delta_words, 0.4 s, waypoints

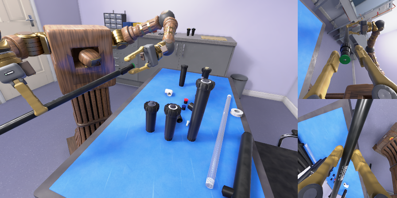R -293 239 339, 41 91 -10, -59 35 73, 20. L -61 174 555, -71 21 -67, -29 -96 0, 35. Camera 418, 2 50 87, 100 -4 0

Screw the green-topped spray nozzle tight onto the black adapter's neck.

R up 1 close 20 L right 5 down 2 away 3 tipleft 1 close 35
